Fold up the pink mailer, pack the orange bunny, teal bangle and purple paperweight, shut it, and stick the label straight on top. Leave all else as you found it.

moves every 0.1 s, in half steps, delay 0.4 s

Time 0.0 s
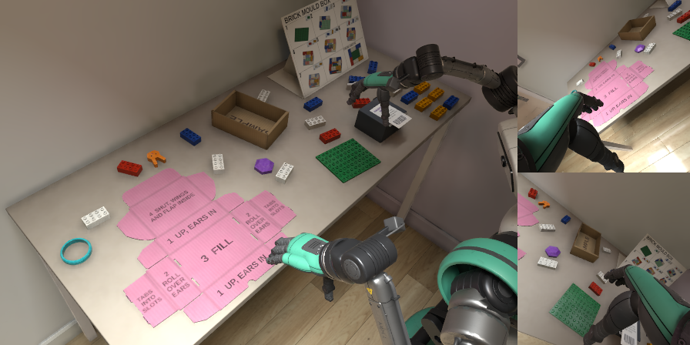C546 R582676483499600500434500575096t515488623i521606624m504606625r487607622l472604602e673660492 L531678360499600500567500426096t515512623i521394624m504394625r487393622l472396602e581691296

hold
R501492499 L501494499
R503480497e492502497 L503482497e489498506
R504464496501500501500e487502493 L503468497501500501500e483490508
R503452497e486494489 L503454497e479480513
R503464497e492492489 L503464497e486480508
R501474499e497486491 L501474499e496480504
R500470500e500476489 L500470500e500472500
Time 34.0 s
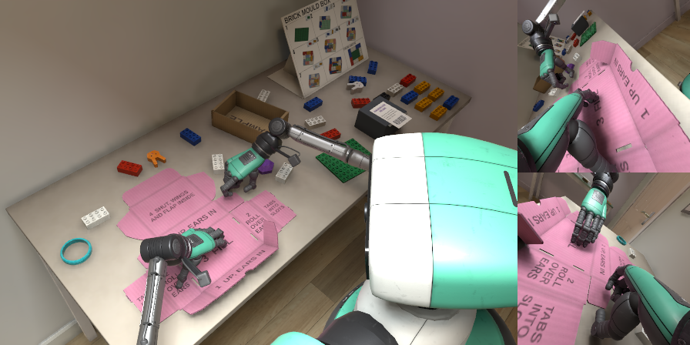C546 R497731453484598489417480448022t517521607i517573608m507543574r490540566l478539560e591681429 L477734397494600506439501421096t515529613i521378614m504376613r487378611l472383592e467692294

R487520493
R486508491
R485504490
R486502491
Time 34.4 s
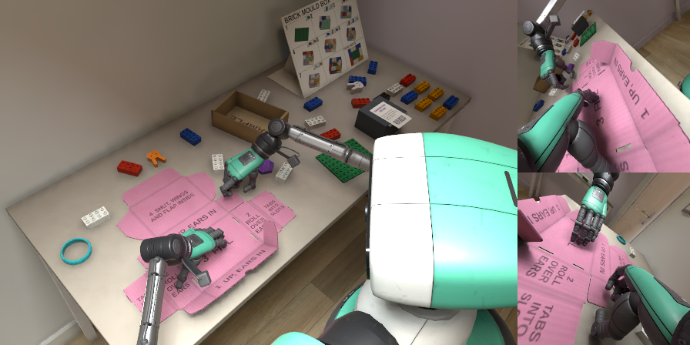C546 R497731453484598490417481448022t517521607i517573608m507543574r490540566l478539560e591682428 L477734397494600506439501421096t515529613i520378614m504376613r487378611l472383592e467692294

R489494494
R490482496t500500499i500501500
R489474494
R487472493t500499498i500502500
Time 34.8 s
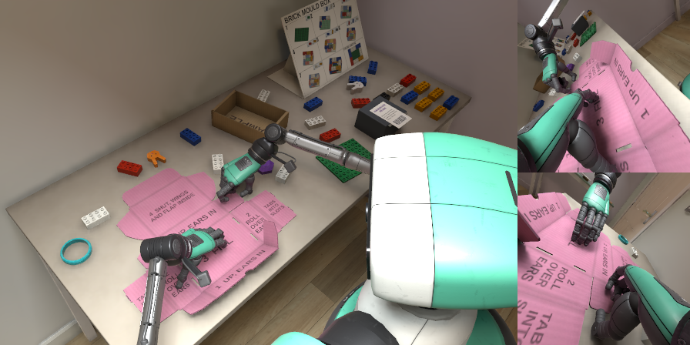C546 R495733451484598490417481448023t517521607i517573608m507543574r490540566l478539560e590682428 L477734397494600506439501421096t515529613i520378614m504376613r487378611l472383592e467692294

R483476491
R482478490t499499499i499502500
R482480487t500500499
R482482487
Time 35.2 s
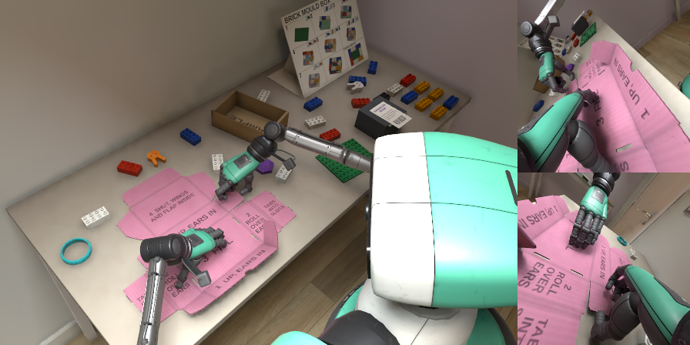C546 R494730450484598490417481448026t516518607i517574608m507543574r490540566l478539560e590681429 L477734397494600506439501421096t515529613i520379614m504377613r487378611l472383592e467692294

R485492493i500501500
R490500496
hold
hold
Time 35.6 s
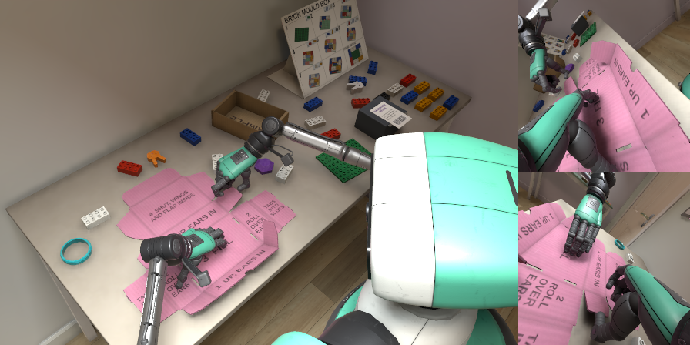C546 R491724448484598490417481448028t516516607i516576608m507543574r490540566l478539560e590679429 L477734397494600506439501421096t515529613i520379614m504377613r487378611l472383592e467692294

R504514510497500503500
R514522523496500507500 L497532497
R518528527493500510500 L497530497
R517530523493500510500t500499500
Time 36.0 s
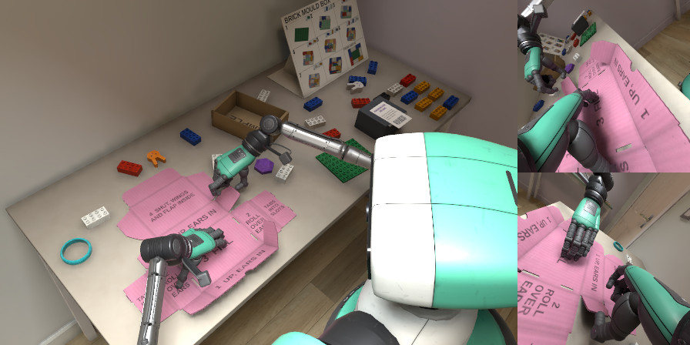C546 R491722447484598490417481448028t516517606i516577608m507543574r490540566l478539560e590679429 L477734397494600506439501421096t515529613i520379614m504377613r487378611l472383592e467692294

R511534514493500510500
R504534507494500508500
R490524496
R478508486t500501500i500499500
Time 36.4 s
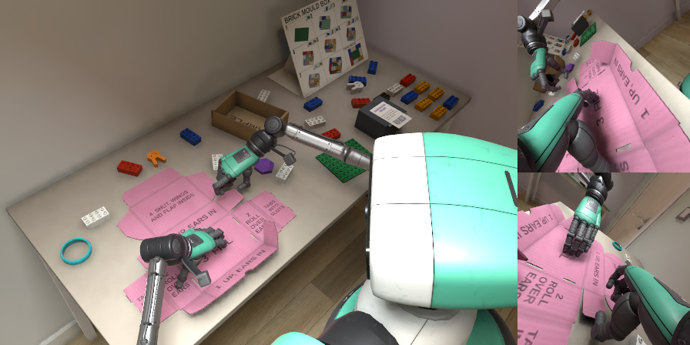C546 R493726450480597487418476448027t516518606i516577608m507543574r490540566l478539560e591681429 L477734397494600506439501421096t515529613i521378614m504376613r487378611l472383592e467692294

R469484480507498501500t500503499i500497499m500500499r500500499l501501499
R468464481517498503500t500502500i500498500m499500500r500501500l501500500
R466456477517498506500t500502500i500498500
R464460471513498507500t500504500i500496499m500500498r500500498l500500498e501488510
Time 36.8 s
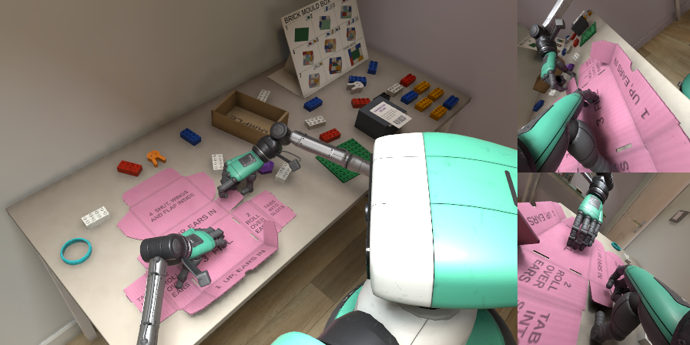C546 R494731451474595484419469449028t516517606i516577608m507543574r490540566l478539560e591684427 L477734397494600506439501421096t515529613i521378614m504376613r487378611l472383592e467692294

R459476467508494503500t500509498i501492497m501500497r500500497e484490504
R455492466507492499500t501511497i502490496l501500497e467494498
R454510464506492494500t501514496i502489496m500500497r500500497l501500497
R461520468507496490500t501508498i501495499m500500497r500500497
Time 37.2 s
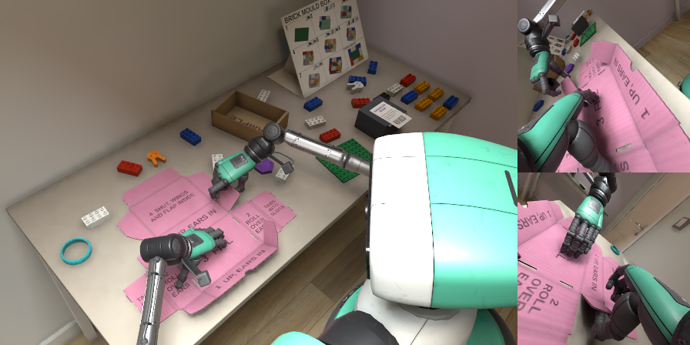C546 R488725446472596492421472446026t517519606i516575607m506543574r490541566l479539560e591683427 L477734397494600506439501421096t515529613i521378614m504376613r487378611l472383592e467692294

R489512494506496486500t501506499i500496500m500500497l500500498
R515498521506496483500t501501501i500500502m500500497r500500497l500500498
R525494531506494486500t500498502i499501503m500500497l500501498
R522498526506492486500t500498502i500501503m500501498r500501499l500501499
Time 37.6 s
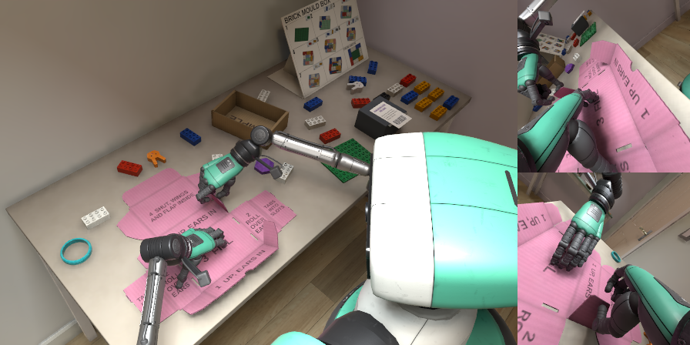C546 R479722439472596496424476440010t517529604i518564604m507543571r490540563l479539556e586682427 L477734397494600506439501421096t515529613i521378614m504376613r487378611l472383592e467692294

R517504520504492484500t500501501i500498501l500501500
R510504518506492486500t500501502i500499502m500500508r500500507l500499506
R511506520504492487500t500501501i500500501
R511506520504492487500t500503499i500498499m500500505r500500504l500499504
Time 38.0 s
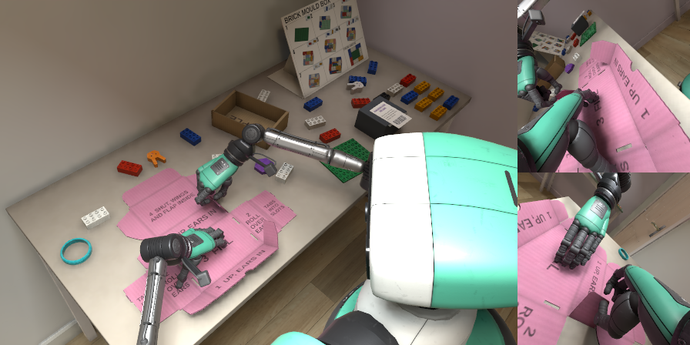C546 R481723440482598500424486437004t518534604i518562605m507543567r490540559l479539554e582678428 L477734397494600506439501421096t515529613i521378614m504376613r487378611l472383592e467692294

R507506513t499500500i500499500m500500502r500500502l500500502
Rt500499500
hold
Rt500501501i500498501
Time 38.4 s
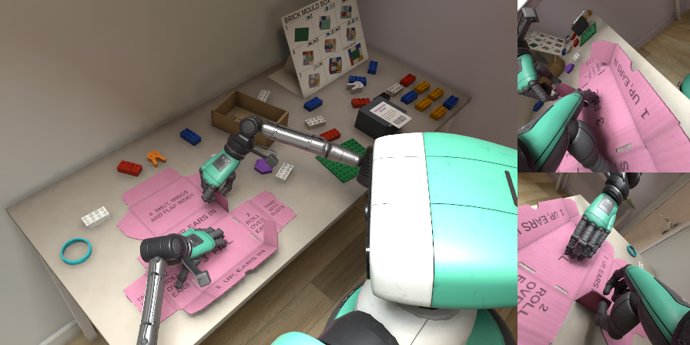C546 R485723444493600504427497432004t518533606i518562608m507543573r490540565l479539558e579675429 L477734397494600506439501421096t515529613i521378614m504376613r487378611l472383592e467692294

Rt500504500i501495500
hold
Rt500504500i501495500
Rt500502500i500495500
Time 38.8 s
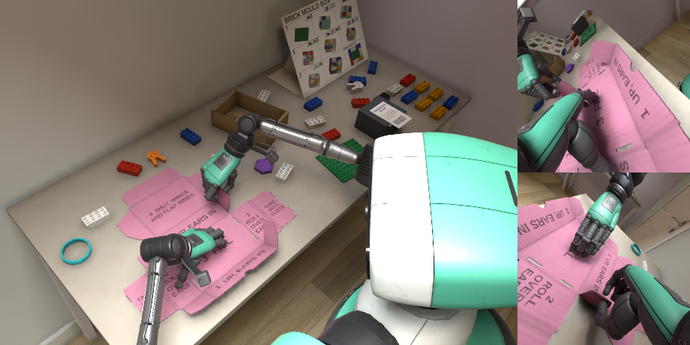C546 R486723445495600505428500430004t518533606i518561608m507543574r491540566l479539560e578674429 L477734397494600506439501421096t515529613i521378614m504376613r487378611l472383592e467692294

Rt500497500i500495500
Rt500501498i500497498m500500499r500500499l500500499
R499504504t501510494i502491493m500500497r500500497l500500498
Rt502518489i503486488l501500497
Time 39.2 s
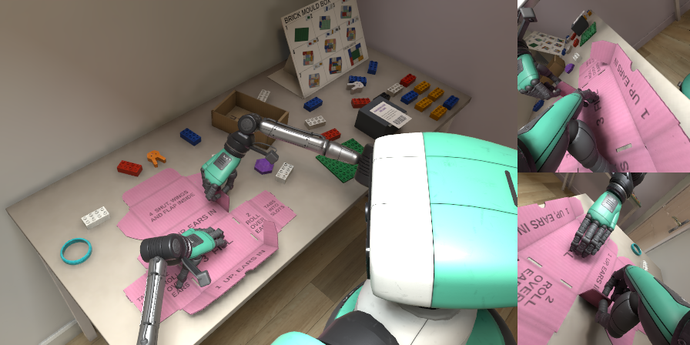C546 R486723445495600505428500431000t518537606i519555608m507543574r491540566l479539560e578674429 L477734397494600506439501421096t515529613i521378614m504376613r487378611l472383592e467692294

Rt502518489i503485488m500500497r500500497
Rt502519489i503483488m500500497r500500497l501501497
Rm500500497
Ri504482487m500500497r499500497l500500498
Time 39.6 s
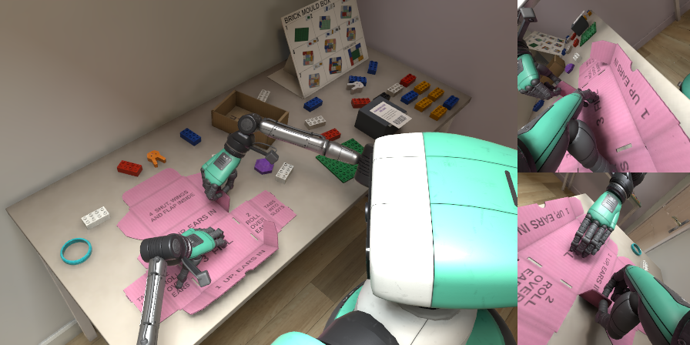C546 R486723445495600505428500431000t518537605i519552607m507543573r491540565l478539559e578674429 L477734397494600506439501421096t515529613i521378614m504376613r487378611l472383592e467692294

Rt503518488m500500497r499500497l500500498
hold
Rm500500497r500501497l500501498
hold
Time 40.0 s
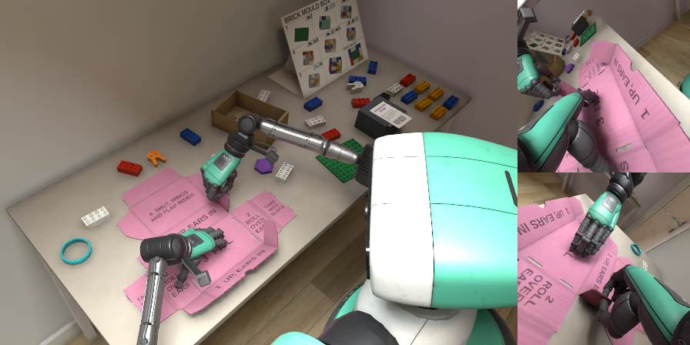C546 R486723445495600505428499431000t517538606i519552608m507543569r491540561l479540555e578674429 L477734397494600506439501421096t515529613i521378614m504376613r487378611l472383592e467692294

hold
R511494494510500507500m500501498r500501499l500501499
R523486483517500514500
R533488473520500520500
R534494469520500520500m500501499r500501499l500501499
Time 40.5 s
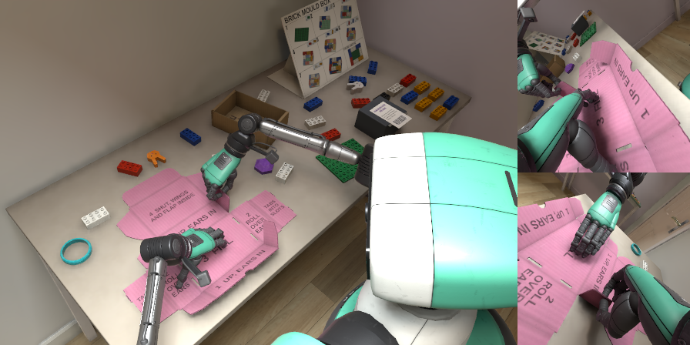C546 R486723445495600504428499430000t517538606i519552608m507544565r490541558l478540553e578674429 L477734397494600506439501421096t515529613i521378614m504376613r487378611l472383592e467692294

R534500466520500517500e583504505
R534508466520500517500
R534516466518500519500
R533524468518500519500
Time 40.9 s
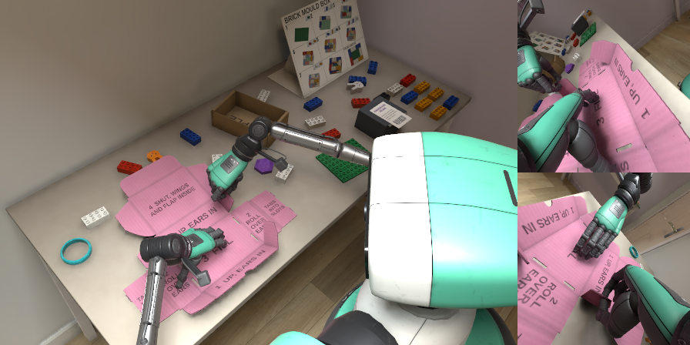C546 R489721442485598515428500431000t518539606i519552608m507544563r490541557l478541552e590677431 L477734397494600506439501421096t515529613i521378614m505376613r487378611l472383592e467692294

R529532472520500517500
R526538475518500516500
R523546480515500513500
R519548485510500510500
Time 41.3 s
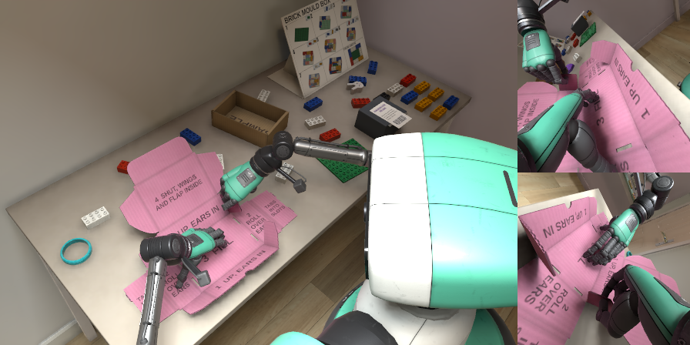C546 R496721435470590531428499431000t518539606i519552608m507545562r490542556l478542551e610678430 L477734397494600506439501421096t515529613i521378614m504376613r487378611l472383592e467692294

R510536493506500506500
hold
hold
hold
